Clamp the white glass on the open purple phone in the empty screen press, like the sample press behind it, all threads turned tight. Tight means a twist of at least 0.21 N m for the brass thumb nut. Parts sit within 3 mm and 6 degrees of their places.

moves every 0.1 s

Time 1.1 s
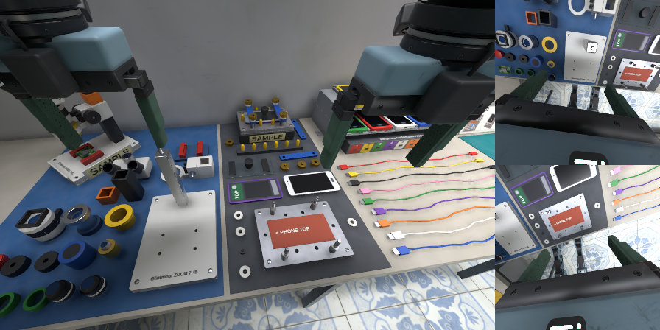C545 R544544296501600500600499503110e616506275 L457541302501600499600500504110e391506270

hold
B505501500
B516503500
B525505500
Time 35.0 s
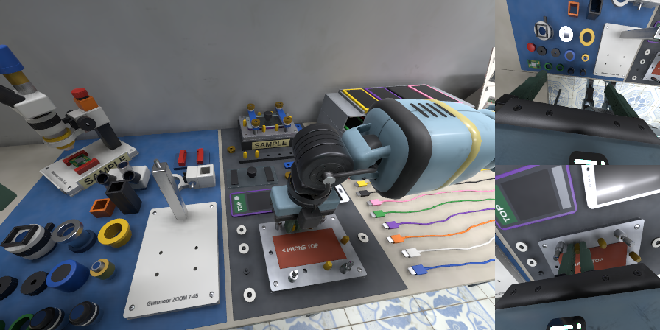C545 R528599299500600500599500515010e604531291 L426539276500600500600500504110e366517242

R500503500
hold
R500501500
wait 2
R500501500500500500510
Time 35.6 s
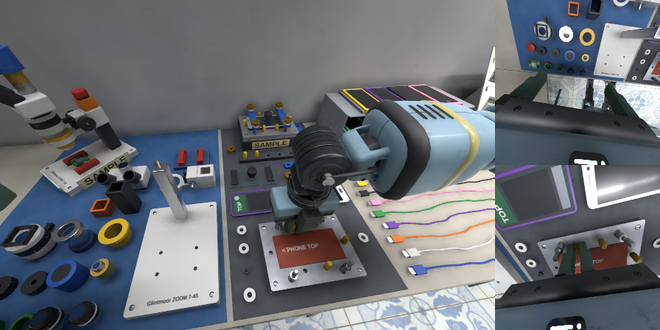C545 R528599299500600500599500515010e604532291 L426539276500600500600500504110e366517242

R500501500500500500508
hold
hold
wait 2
R500494500
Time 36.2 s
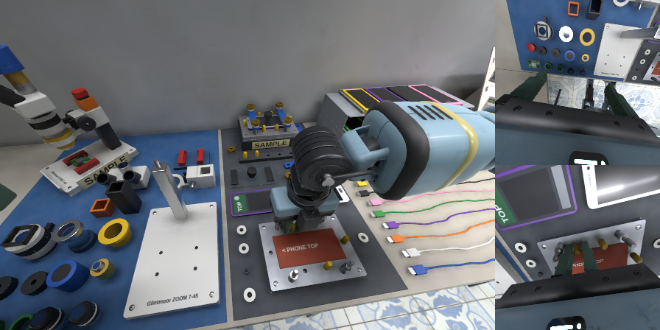C545 R528599299500600500599500515018e604532291 L426539276500600500600500504110e366517242

R500486500
R500475500
R499469502e499482497
R496474512e494485500
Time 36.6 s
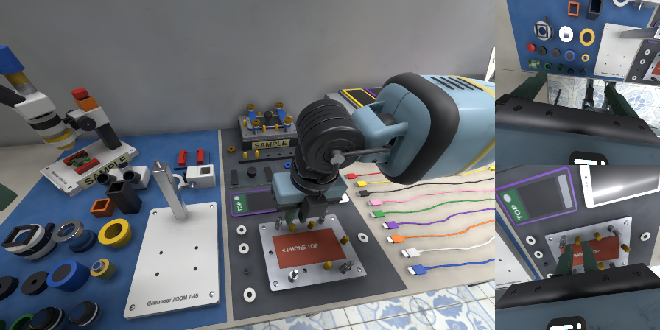C545 R528589301500600501599500515018e604527290 L426539276500600500600500504110e366518242

R493484524e491492503
R489494538e485498507
R486499548500500500503
R485500553
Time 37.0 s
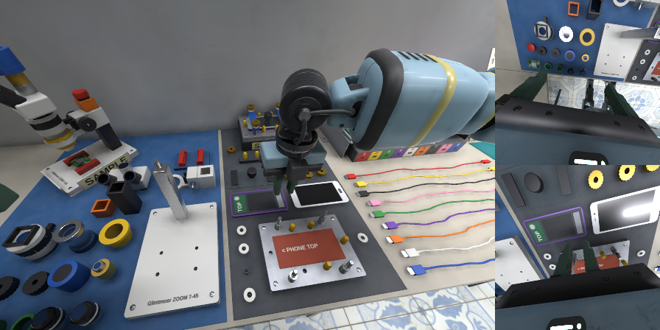C545 R523586318500600500599500515021e597526293 L426540276500600500600500504110e366518242

R485500553
R485500554
R485501553501500500503
R485501551
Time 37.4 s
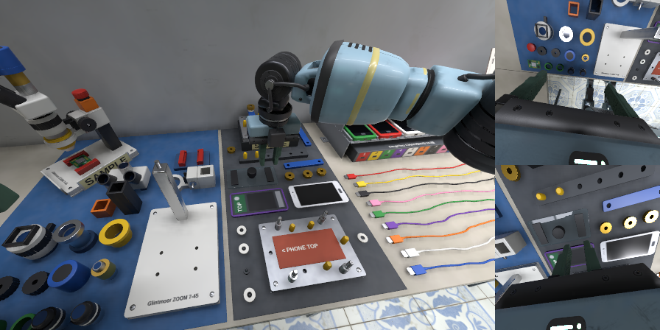C545 R516586342500600500599500515024e582529298 L426540276500600500600500504110e366518242

R487501547
R488505542
R489512537
R492515528
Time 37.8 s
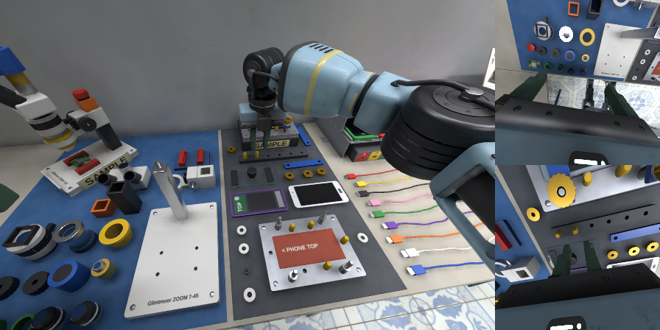C545 R511589359500600500599500515024e563533300 L426540276500600500600500504110e366517242

R496514515
R499510506
R500505503
hold
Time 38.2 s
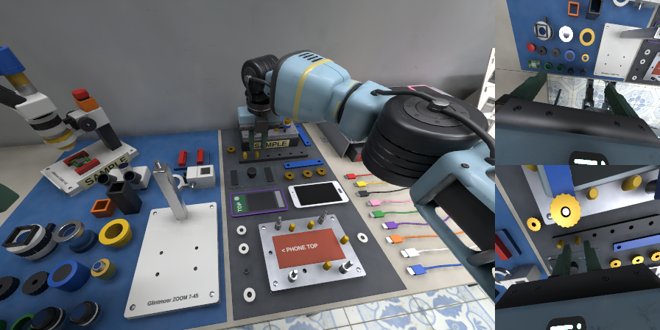C545 R510592362500600500599500515024e557536300 L426540276500600500600500504110e366518242

hold
hold
hold
R500504500
R500508500499501500500
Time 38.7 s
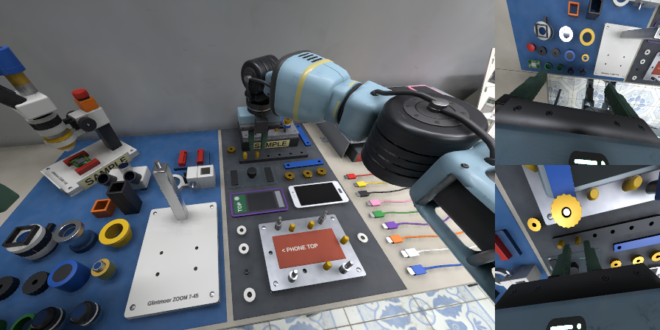C545 R510593362500600501599500515024e557537300 L426540276500600500600500504110e366518242

R500514500
R500517500
R500515500
R500509500
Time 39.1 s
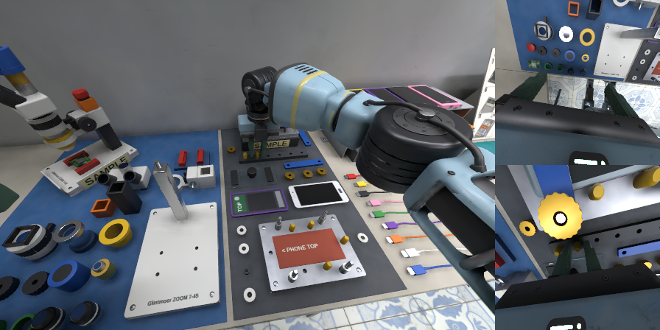C545 R510599362500600500599500514024e556540300 L426540276500600500600500504110e366518242

R500505500
hold
hold
R499500500500500500476
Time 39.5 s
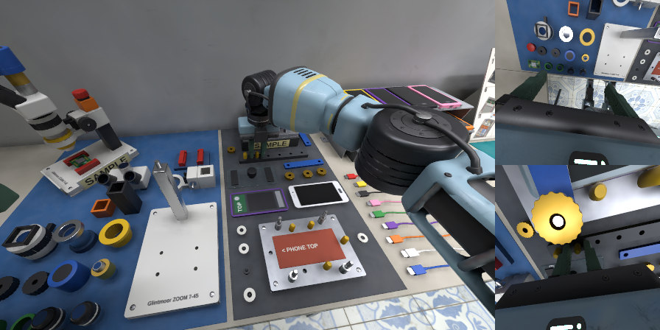C545 R510601362500600500599500514024e556541300 L426540276500600500600500504110e366518242

hold
hold
hold
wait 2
R500494499
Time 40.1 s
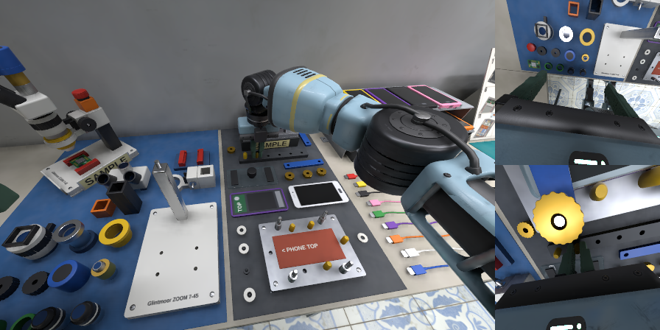C545 R510601362500600500599500514010e555541300 L426540276500600500600500504110e366518242

R500486499
R500476498
R500470494
R501474482
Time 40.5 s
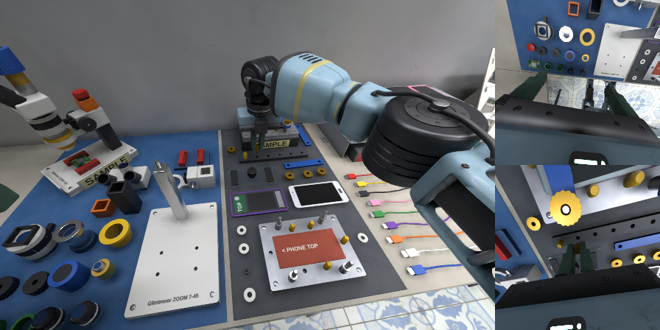C545 R510591361500600500599500514010e558536300 L426540276500600500600500504110e366518242

R502482470e537483499
R504492460e540484498
R503497453
R503499449
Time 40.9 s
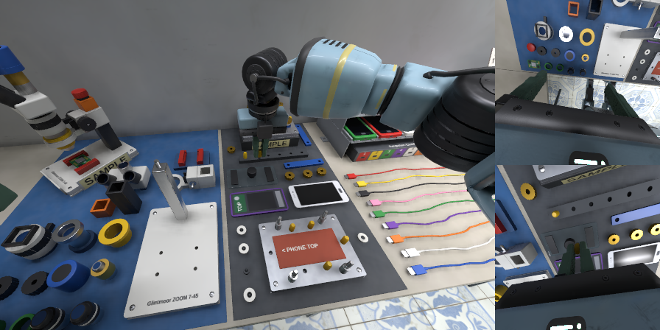C545 R511586347500600501599500514010e574529299 L426539276500600500600500504110e366517242

R503501448
R503501447
R503501447499499500500
R503500447
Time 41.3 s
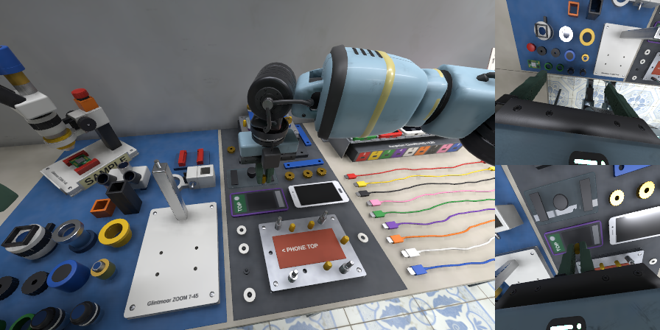C545 R513586321500600500599500515010e586527297 L426539276500600500600500504110e366517242

R503500447e514494495
R503501447e511491495
R503502447
R502508454
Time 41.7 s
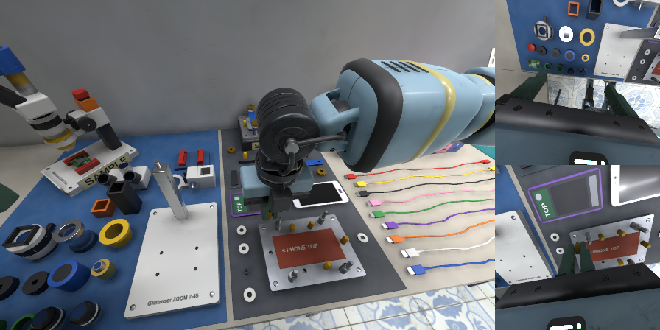C545 R514587297500600500599500515010e591524295 L426540276500600500600500504110e366518242

R501513464
R501515477
R500513490
R500510497
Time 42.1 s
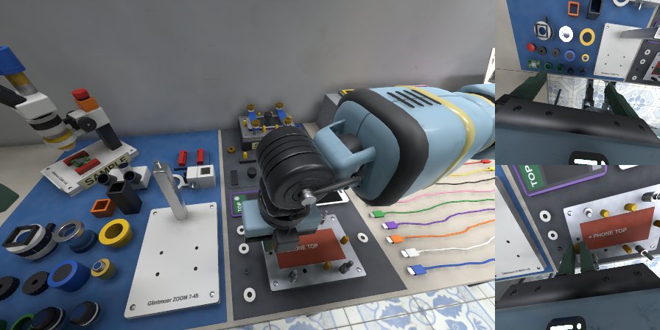C545 R515592287500600500599500515010e591526296 L426540276500600500600500504110e366518242

R500508499
R500507500
R500505501
R500503501
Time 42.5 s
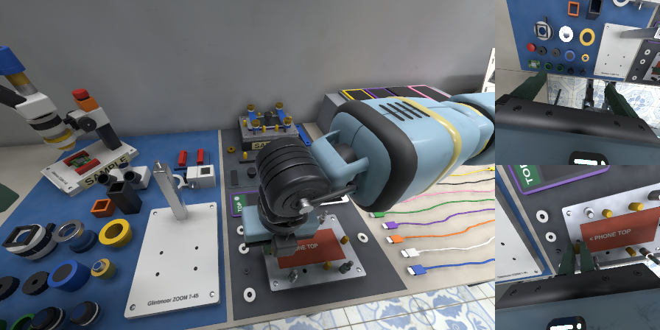C545 R515595286500600500599500515010e591528296 L426540276500600500600500504110e366518242

hold
hold
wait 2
R500501500
R500503500
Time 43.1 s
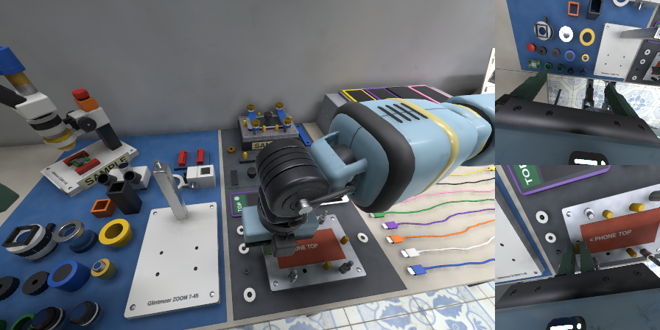C545 R515596287500600500599500515010e591529296 L426540276500600500600500504110e366518242

R501506500
R500507500
R500507500
R500506500e499498501
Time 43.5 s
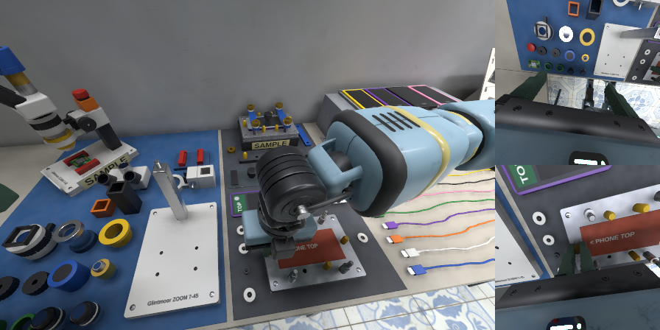C545 R515599287500600500599500515010e591530296 L426540276500600500600500504110e366517242

R500504500e499497500
R500502500501500500500e499502500
R500502500e500501501
hold
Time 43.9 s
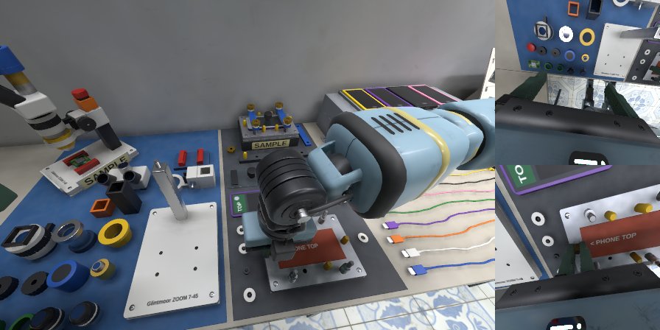C545 R515599287500600500599500515010e590529296 L426539276500600500600500504110e366517242

hold
hold
R500501500500500500510
R500501500500500500508
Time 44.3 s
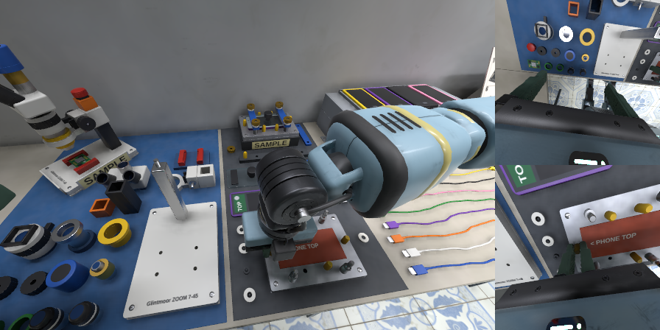C545 R515599287500600500599500515018e590529296 L426539276500600500600500504110e366517242

hold
hold
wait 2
R500494500
R500486500
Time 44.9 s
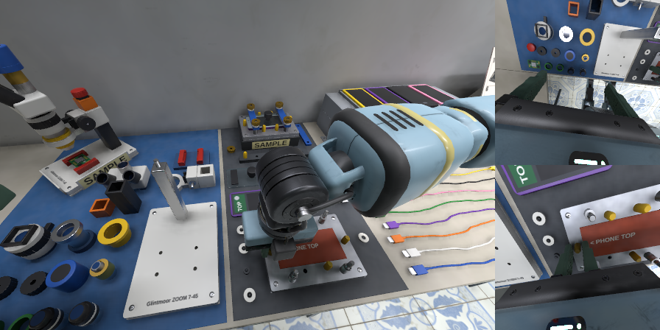C545 R515597286500600500599500515018e590528296 L426539276500600500600500504110e366517242

R500476502
R499470506
R497475516
R495483529
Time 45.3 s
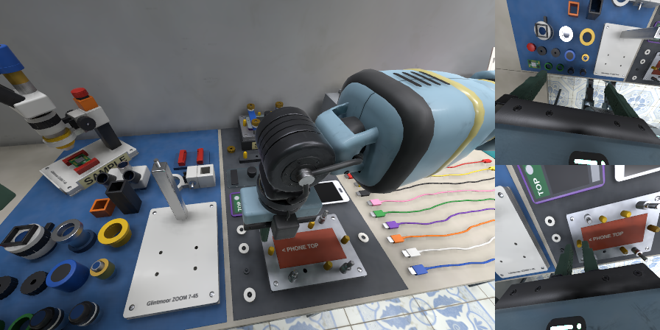C545 R514587292500600501599500515018e591523295 L426539276500600500600500504110e366517242

R492491541e493498502
R490498548500500500503e488501504
R490500552500500500500
R490501553
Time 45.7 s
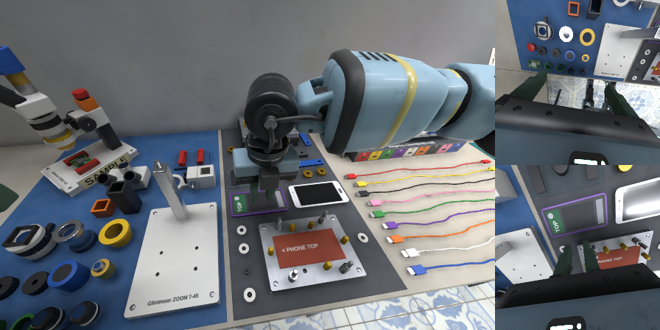C545 R511586310500600500599500515021e586525297 L426540276500600500600500504110e366517242

R490500553
R490500552
R490500552
R490501551501500500503
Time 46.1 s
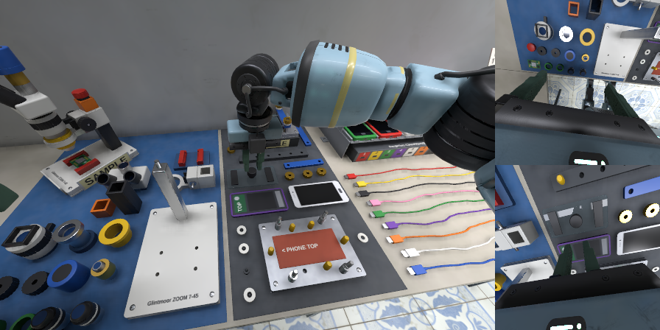C545 R506586336500600499599500515022e575528299 L426540276500600500600500504110e366517242

R491501548
R491502544
R492506539
R493511533
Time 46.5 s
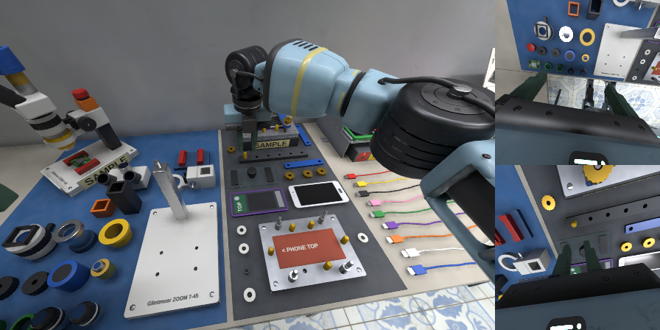C545 R502587355500600500599500515024e558532300 L426540276500600500600500504110e366517242

R495515526
R497514515
R499510506
R500505502
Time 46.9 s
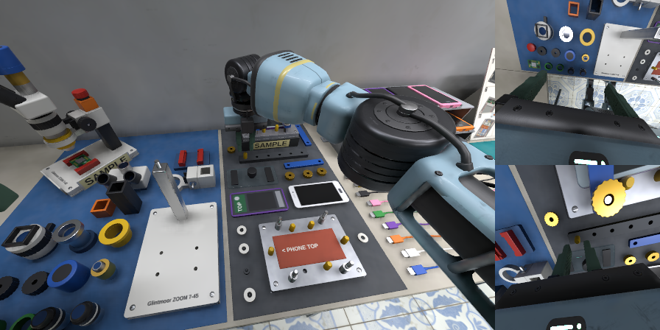C545 R501592360500600500599500515024e547537298 L426540276500600500600500504110e366517242

R500502501500501500500
hold
hold
hold
hold
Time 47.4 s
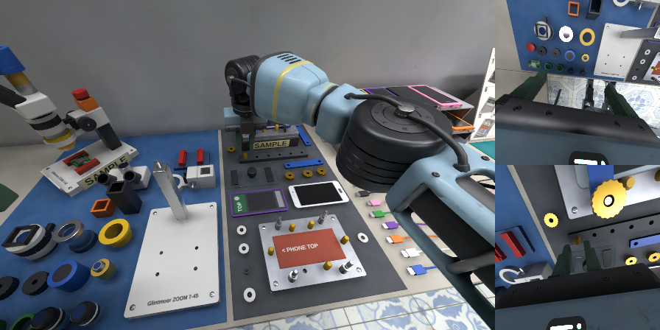C545 R501592360500600500599500514024e546537298 L426540276500600500600500504110e366517242

R500503501
R499507501
R499513500
R500517500
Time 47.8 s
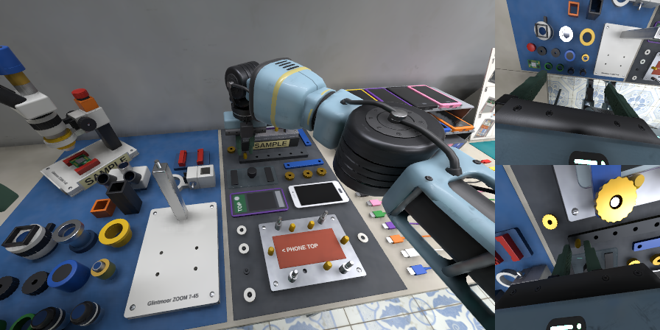C545 R501597360500600500599500514024e546539298 L426540276500600500600500504110e366517242

R500515500
R500510500
hold
R500501500
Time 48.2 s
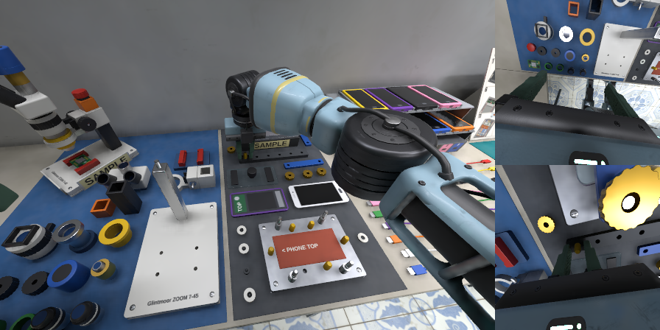C545 R501600360500600500599500514024e546541298 L426540276500600500600500504110e366517242

R500500500500499501475
hold
R500500500500500500500
hold
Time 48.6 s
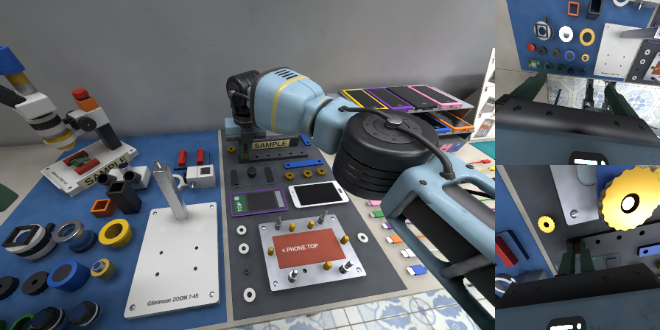C545 R501600360500600500599500515010e546541298 L426540276500600500600500504110e366517242

hold
hold
R500493500
R500485499
R501473497
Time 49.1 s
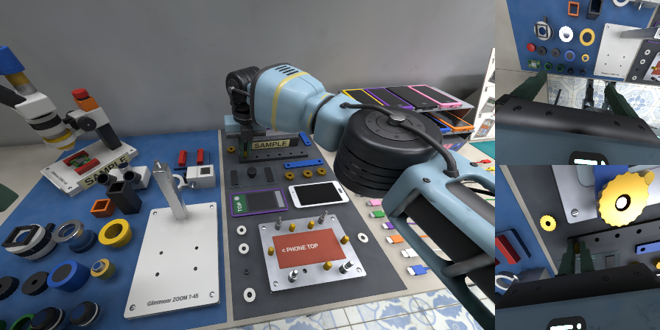C545 R501597360500600500599500515010e547540298 L426540276500600500600500504110e366517242

R503466493
R506470485
R509480476e539481503
R512487470e542482502
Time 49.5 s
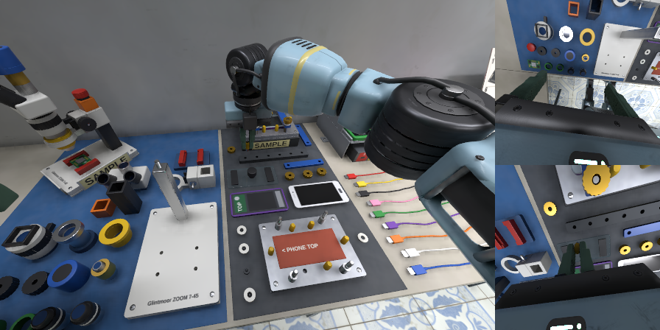C545 R503585354500600501599500515010e558531300 L426540276500600500600500504110e366518242

R514493463e545488499
R516498456e546492497
R518500452
R519501449
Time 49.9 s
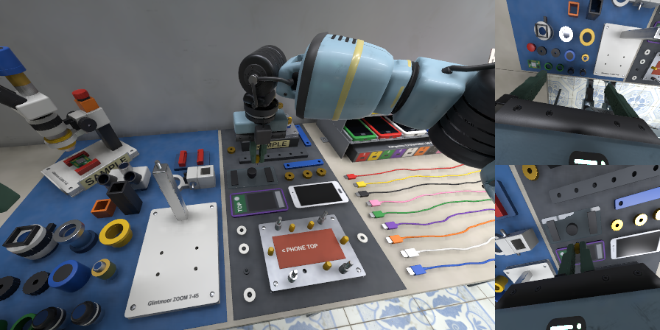C545 R509583339500600501599500515010e578527298 L426540276500600500600500504110e366518242

R519501447
R519500447
R519500448e530494489
R519501448e528492488
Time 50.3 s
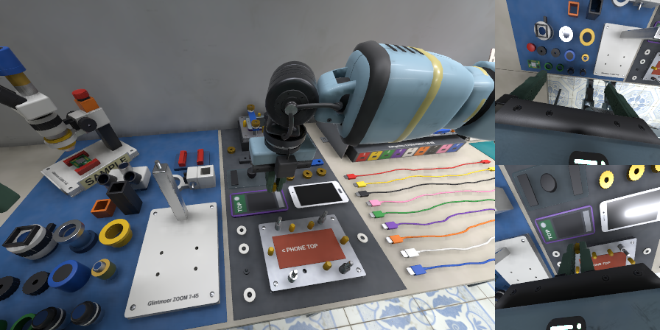C545 R518583315499600501599501515010e594525294 L426540276500600500600500504110e366518242

R519501447
R519501447
R518504449
R517507453500499499500
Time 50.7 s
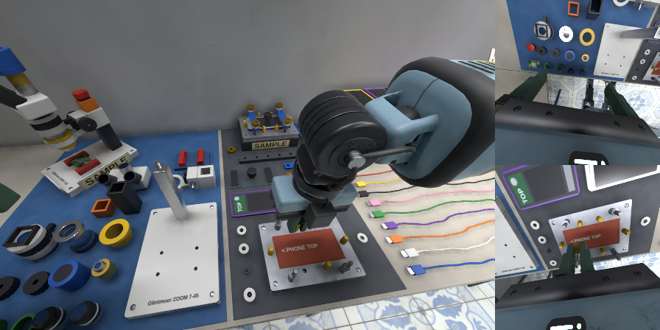C545 R527584290499600500599501515010e605523289 L426540276500600500600500504110e366518242

R513514464e511501495
R508521477499500500500
R504520488
R501514496
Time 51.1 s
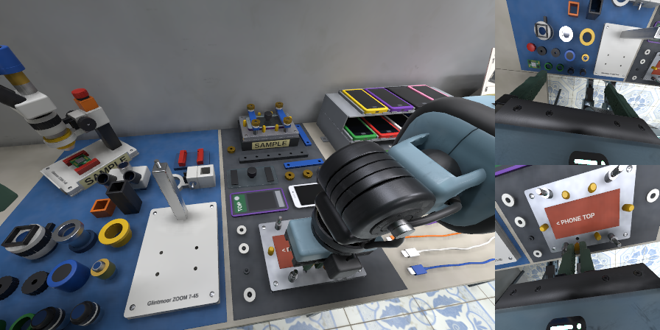C545 R532591278500600500599500515010e608525288 L426539276500600500600500504110e366517242

R500510500
R500509501
R500507500
R500505500
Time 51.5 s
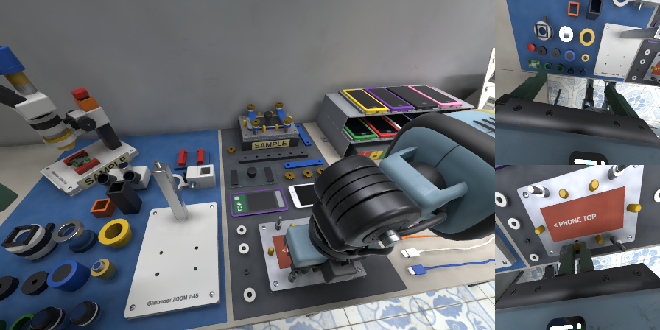C545 R532595278500600500599500515010e607528289 L426539276500600500600500504110e366517242

hold
hold
R499500500
hold
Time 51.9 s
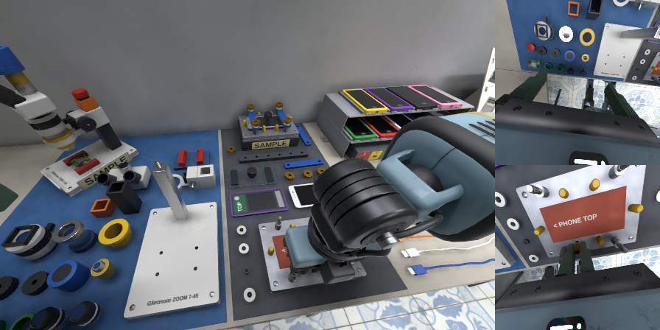C545 R531596278500600500599500515010e607528289 L426539276500600500600500504110e366517242

R500500500
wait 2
R500501500
R500502500
R500505500
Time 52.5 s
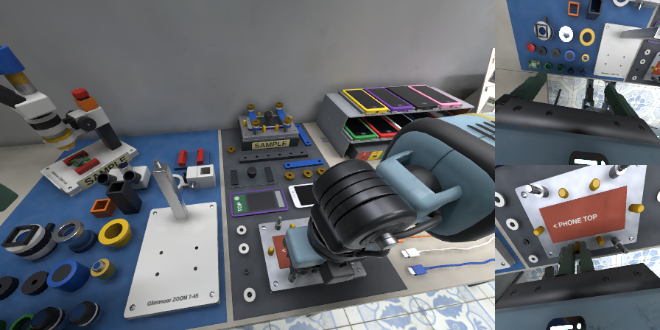C545 R531596278500600500599500515010e607529289 L426539276500600500600500504110e366517242

R500507500
R500507500
R500506500
R500505500
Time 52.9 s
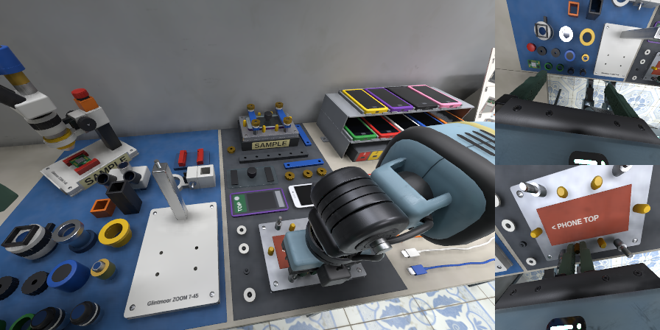C545 R531599278500600500599500515010e607531289 L426539276500600500600500504110e366517242

R500504501
hold
hold
hold
R500501500500500500510
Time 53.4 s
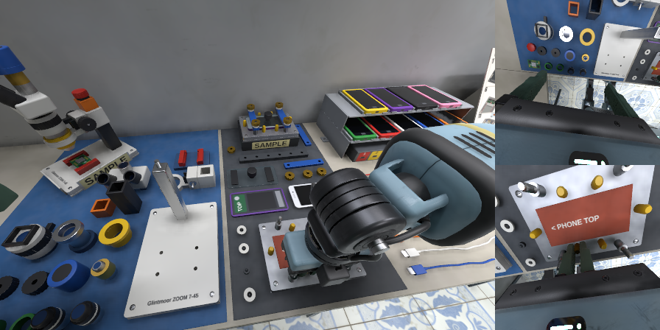C545 R531599278500600500599500515010e607531290 L426539276500600500600500504110e366517242

R500501500500500500508
hold
R500500500
hold
hold
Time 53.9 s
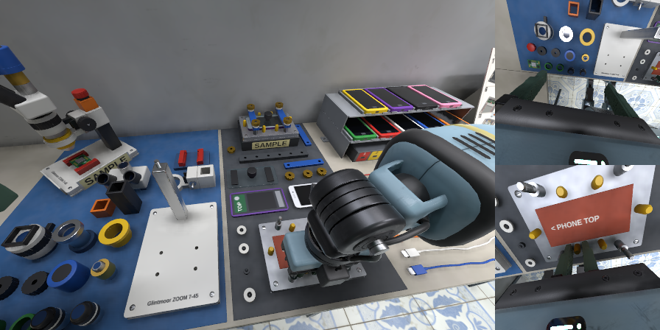C545 R531600278500600500599500515018e607531290 L426539276500600500600500504110e366517242

R500495500
R500488500
R500478500e501482496
R500472501500502500506e501480495
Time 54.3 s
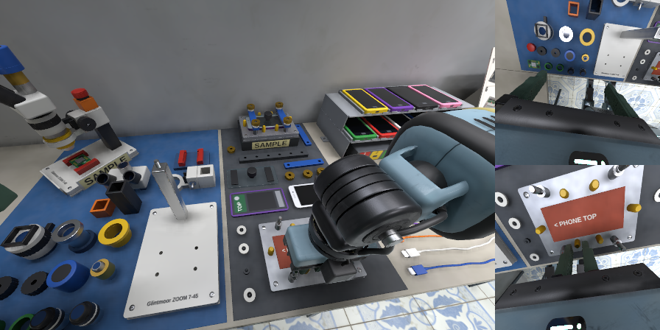C545 R531593278500600500599500515019e607527289 L426539276500600500600500504110e366517242

R496475508500509500500e497486498
R492482517500518500514e493490501
R485491529500530500500e488492505
R481497538499541500515e481495508
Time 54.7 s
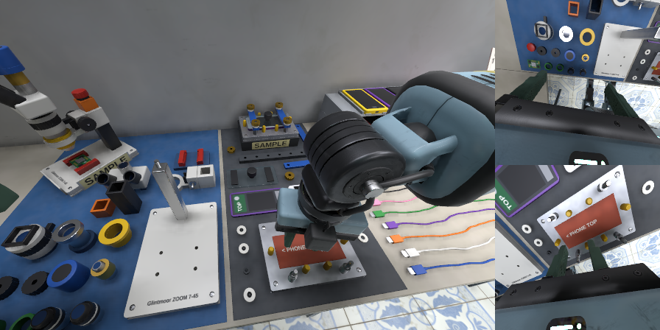C545 R526586288500600500598500479045e604522289 L426539276500600500600500504110e366517242

R478499542499546500500
R478500544500547500515
R478501545500548500500
R478502543500547500511e473497509
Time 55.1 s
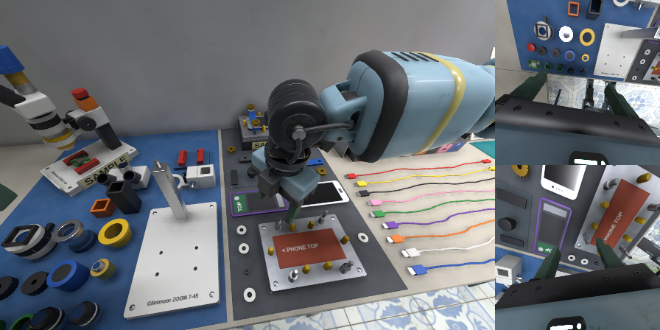C545 R517586307500600499559499419074e594522294 L426539276500600500600500504110e366517242

R480506539501543500500
R483511534501536500500
R489519522500524500500
R494522512501512501500
